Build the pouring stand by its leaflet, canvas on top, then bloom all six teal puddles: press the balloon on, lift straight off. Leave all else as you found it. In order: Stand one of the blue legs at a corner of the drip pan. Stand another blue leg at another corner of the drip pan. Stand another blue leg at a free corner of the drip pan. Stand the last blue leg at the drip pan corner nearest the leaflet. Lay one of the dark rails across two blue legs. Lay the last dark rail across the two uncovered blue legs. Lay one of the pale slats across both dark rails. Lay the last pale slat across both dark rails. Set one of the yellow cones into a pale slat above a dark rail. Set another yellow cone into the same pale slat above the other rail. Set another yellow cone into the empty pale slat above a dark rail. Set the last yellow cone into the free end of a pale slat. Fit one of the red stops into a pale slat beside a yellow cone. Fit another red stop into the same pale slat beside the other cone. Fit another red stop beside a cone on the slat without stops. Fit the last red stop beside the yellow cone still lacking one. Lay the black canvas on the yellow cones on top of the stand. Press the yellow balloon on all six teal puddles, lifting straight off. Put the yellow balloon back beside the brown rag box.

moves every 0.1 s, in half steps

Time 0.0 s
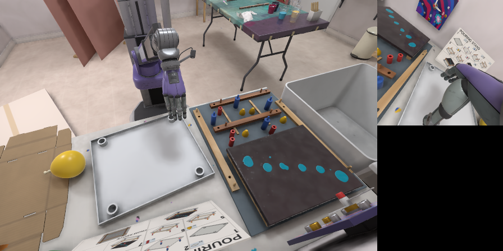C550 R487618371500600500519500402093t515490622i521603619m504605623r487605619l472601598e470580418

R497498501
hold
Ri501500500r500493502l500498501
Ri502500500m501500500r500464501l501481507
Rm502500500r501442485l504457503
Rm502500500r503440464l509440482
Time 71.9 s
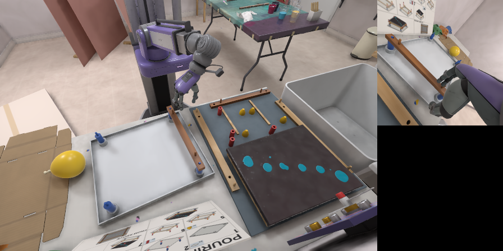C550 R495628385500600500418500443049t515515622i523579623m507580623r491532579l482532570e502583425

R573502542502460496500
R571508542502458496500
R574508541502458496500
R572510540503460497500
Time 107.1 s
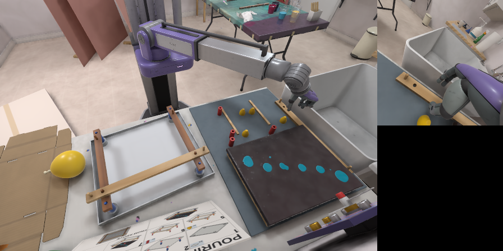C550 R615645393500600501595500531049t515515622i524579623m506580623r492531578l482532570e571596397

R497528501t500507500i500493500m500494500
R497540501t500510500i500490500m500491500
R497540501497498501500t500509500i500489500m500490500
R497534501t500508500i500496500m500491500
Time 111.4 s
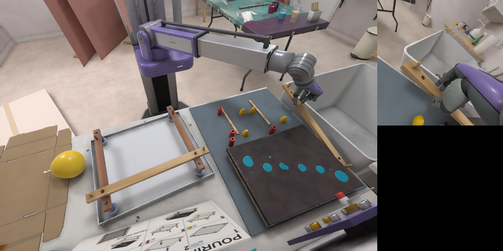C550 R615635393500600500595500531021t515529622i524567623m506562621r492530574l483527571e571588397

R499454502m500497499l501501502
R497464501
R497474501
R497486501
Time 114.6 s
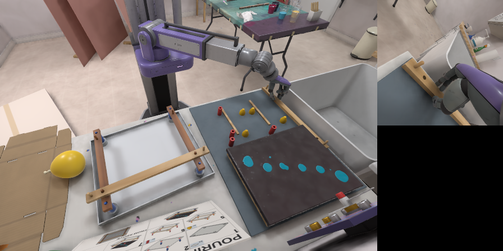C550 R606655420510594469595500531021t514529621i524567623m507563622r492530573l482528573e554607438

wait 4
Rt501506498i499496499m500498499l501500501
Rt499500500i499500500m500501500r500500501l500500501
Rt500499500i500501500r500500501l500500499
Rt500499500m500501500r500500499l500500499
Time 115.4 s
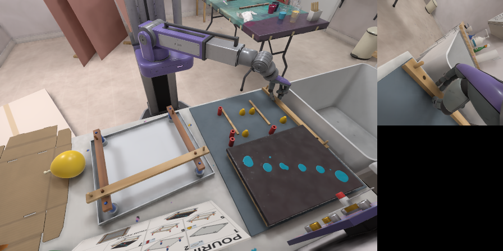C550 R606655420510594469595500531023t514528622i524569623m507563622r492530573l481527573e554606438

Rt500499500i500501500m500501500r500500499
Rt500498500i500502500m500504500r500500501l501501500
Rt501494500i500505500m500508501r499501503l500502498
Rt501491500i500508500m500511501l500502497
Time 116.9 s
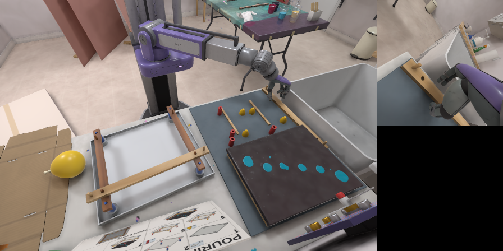C550 R606654420510594469595500531053t514514622i524581623m506581623r492532578l482532570e554606438

R500480500
R501470494502500501500
R503458479508498502500
R508452458516498503500
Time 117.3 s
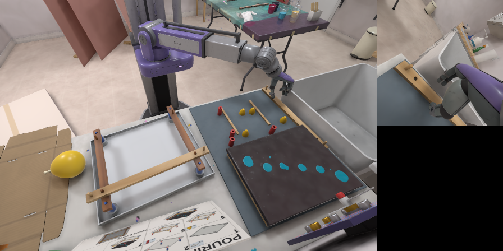C550 R607648418510596472595500531053t514514622i524581623m506581623r492532578l482532570e555601436

R518454433522498504500
R522464418529498504500
R525472408532498506500
R522486413530498507500
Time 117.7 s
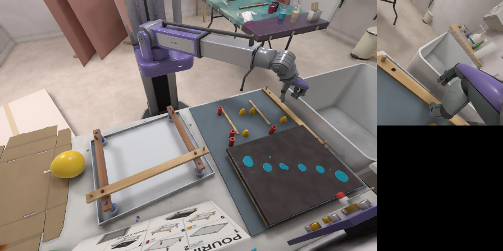C550 R612641402505599492595498532053t514514622i524581623m506581623r492532578l482532570e563594414

R518500431524498505500
R511512457516498503500
R503518479
R500516496
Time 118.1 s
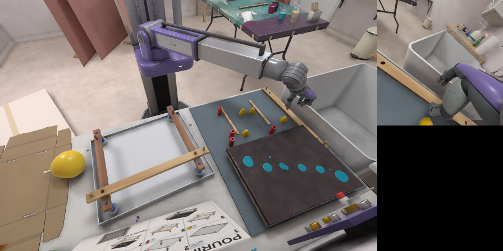C550 R614644395503600501594497533053t514514622i524581623m506581623r492532578l482532570e569596398

hold
hold
hold
R499512502t501502500i500498500m500497500
R501528503t501506500i500495500m500493500
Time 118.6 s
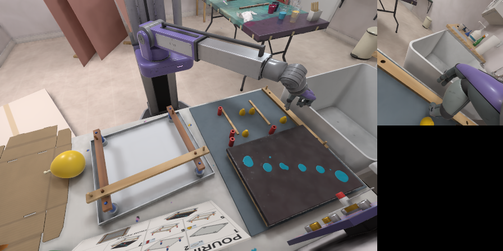C550 R614646395503600501594497533052t515514622i524581623m506580623r492532578l482532570e569598399

R502540501t500509500i500492500m500491500
R499540502t500509500i500490500m500490500
R497532501t500507500i500489500m500490500
R497524501t500505500i500493500m500496500
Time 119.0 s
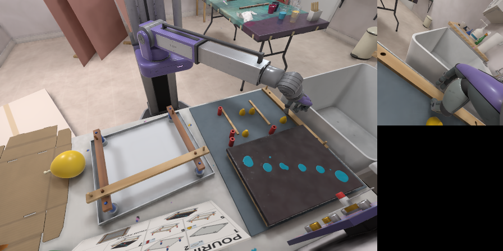C550 R614654395503600501594497533031t515524622i524570623m506568623r492532578l482532570e569605399

R499516502t500506500i500494500m500496500
Rt500503500i500498500m501500500
R497500501t500503499i500496499m500498499
Rt501511496i499492498m500494498r500499497l501500498
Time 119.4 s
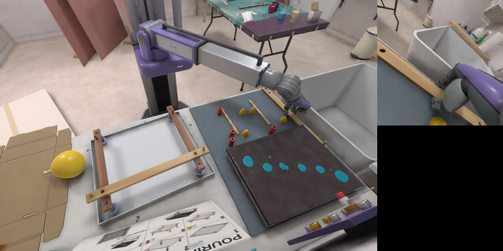C550 R614656395503600501594497533026t515526622i524566623m506567623r492532578l482532570e569607399

Rt502518493i498488497m499490496r500499496l502499496
Rt502520493r500499496
Ri498488497m500490496r500499496l502499496
Rm500490497r500499496l501499496
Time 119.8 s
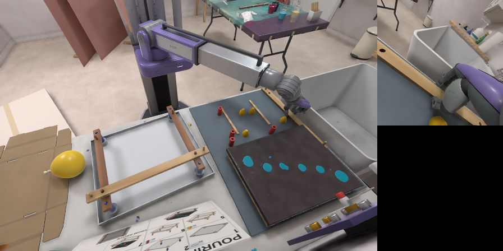C550 R614656395503600501594497533023t515527621i523565623m506565622r492530574l483531566e569607399

Rr500499496l501499496
Rl502499502
Rl501500502
R499498502t503520493l501500503
Rl501500503
hold
Rt502520493
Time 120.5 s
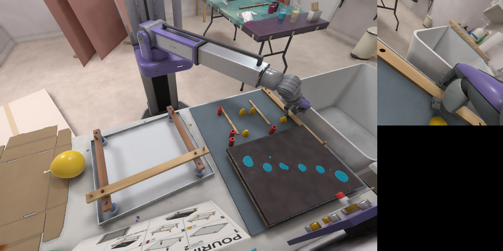C550 R614656395503600501594497533023t515527621i523565623m506565622r492530572l484529565e569607399

hold
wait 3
R497488501
R497474501
R497452501
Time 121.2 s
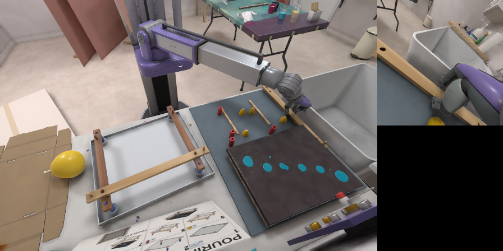C550 R614654395503600501594497533023t515527621i523565623m506565623r492530572l484529565e569605399

R497434501
R497426501
R497426501
R500444500
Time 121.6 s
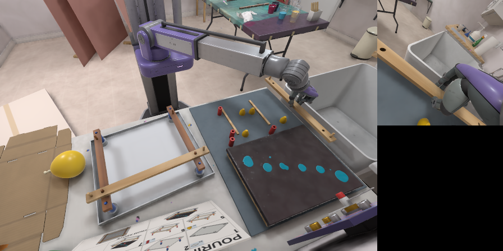C550 R614641395503600501594497533023t515527621i523565623m506565623r492530572l484529565e569594399

R499464502
R499482502
R497490501
hold
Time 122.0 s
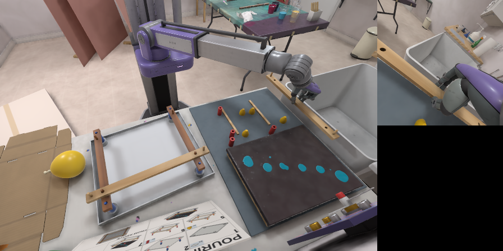C550 R614637395503600501594497533023t515527621i523565623m506565623r492530572l484529565e569590399

hold
hold
B498496500
B492485500
B484472500
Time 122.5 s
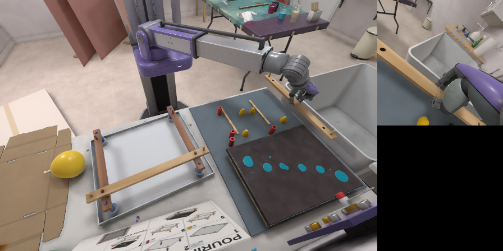C550 R613637395503600501594497533023t515527621i523565623m506565623r492530572l484529565e567590399

B479463499
B479464499
B485473499
B493488500
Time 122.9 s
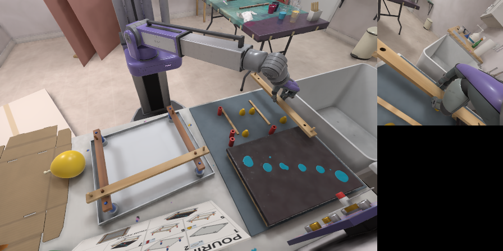C550 R595636398504600501594496533023t515527621i523565623m506565623r492530572l484529565e551590402

hold
hold
hold
hold
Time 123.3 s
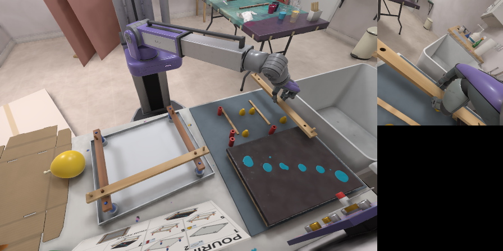C550 R596637398503600501594497533023t515527621i523565623m506565623r492530572l484529565e550590402

R485492500500504500500
R473490496500506500500
R446484493500514500500
R426480488500520500500
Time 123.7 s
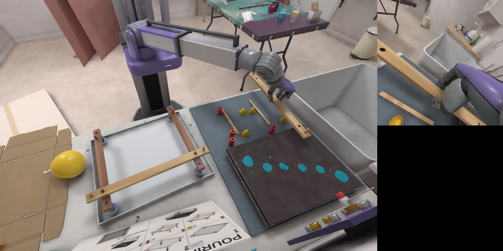C550 R589635397503600501596497526023t515527621i523565623m506565623r492530572l484529565e545589403

R404476484500526500500
R394476482498528499500
R388476481498530499500
R387478483500530500500
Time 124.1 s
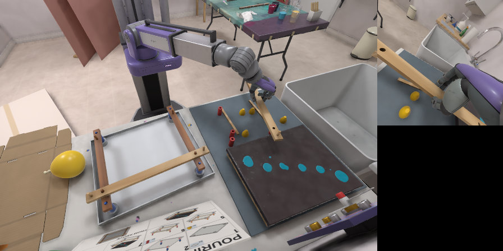C550 R568631393504600500600496507023t515527621i523565623m506565623r492530572l484529565e525586406

R385480482499530502500
R383482481499530502500
R384484480499530502500
R384486480500532500500
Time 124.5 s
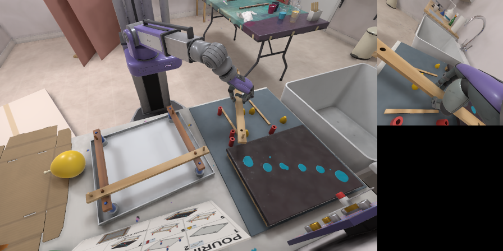C550 R548628389504600499599496488023t515527621i523565623m506565623r492530572l484529565e504584409

R386486480500532500500
R385486482499532502500
R383488481499530502500
R384488480499530502500
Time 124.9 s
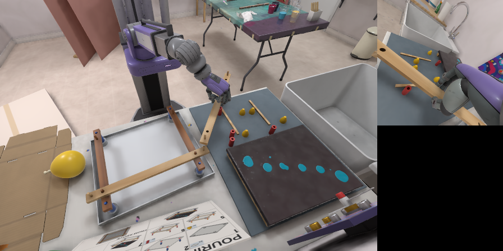C550 R523626384504600498593496465023t515527621i523565623m506565623r492530572l484529565e484582413

R384488480499530502500
R386488480499532502500
R384488480499532502500
R386490480499532502500
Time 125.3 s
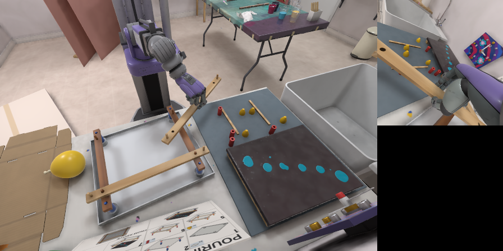C550 R500624379503600497583496445023t515527621i523565623m506565623r492530572l484529565e467581415

R386490480499530502500
R384490480499530502500
R384492480499530502500
R384494480499532502500
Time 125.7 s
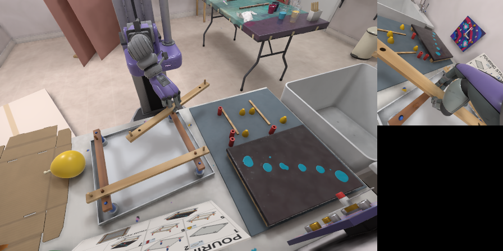C550 R477622375502600496570496429023t515527621i523565623m506565623r492530572l483529565e451580417

R386496480499532502500
R387498479500532500500
R385502478502532501500
R390506480501530503500
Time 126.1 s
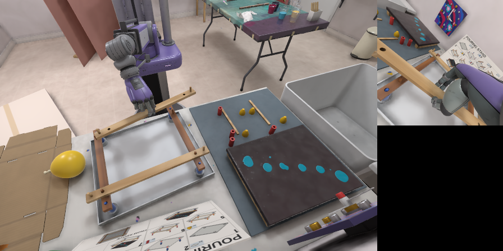C550 R454623370501600496553496415023t515527621i523565623m506565623r492530572l483529565e436580418

R405514482499526502500
R424522487499520502500
R453526492499512502500
R476522495501506503500
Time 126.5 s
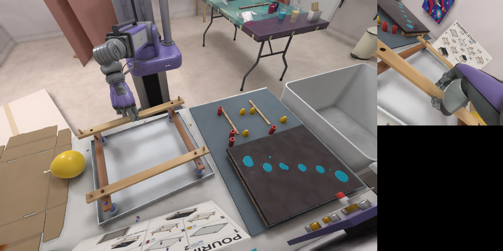C550 R441627368500600496542496409023t515527621i523565623m506565623r492530572l483529565e427584418

R492514498
R498504499
hold
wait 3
R502500501
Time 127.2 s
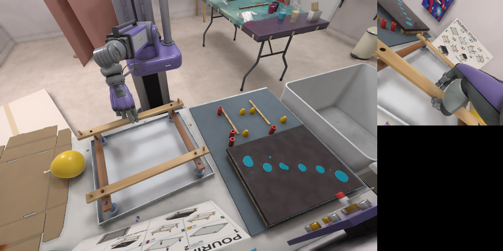C550 R441628367500600496541497409023t515527621i523565623m506565623r492530572l483529565e426585417

hold
hold
hold
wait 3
R500508500
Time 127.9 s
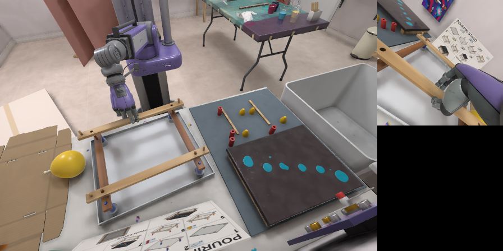C550 R441629367500600496542497409023t515527621i523565623m506565623r492530572l483529565e427585417

R500518500
R499524502
R497522501498502499500
R497522501
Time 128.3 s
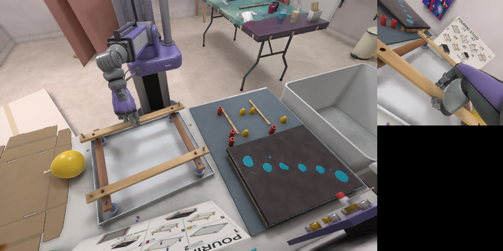C550 R441633367500600496541496409023t515527621i523565623m506565623r492530572l483529565e427589418

R499520502
R500518500
R500518500
R500514500
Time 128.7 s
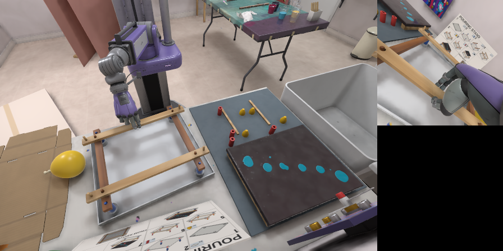C550 R441637367500600496541496409023t515527621i523565623m506565623r492530572l483529565e427592418

R499510502
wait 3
Rt501515495i499491498m500493497r500500498l500500502
Rt500505498i500497499m500498499r500500499l500500501
Rt500499500i500501500m500501500r499500500l501500500
Rr500500501l501500500
Ri500501500m500501500r500499500
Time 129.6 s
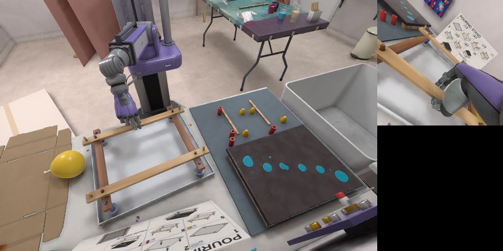C550 R441638367500600496541496409027t515525621i523566623m506566623r492530573l483528565e427593418

Rt500499500i500501500m500501500r500500499
Rt500498500i500503500m500503500r500500499
Rt500493500i500508500m500508500r500501501l500501501
Rt500491500i500511500m500511500r499501503
Ri500509500m500509500l500503504
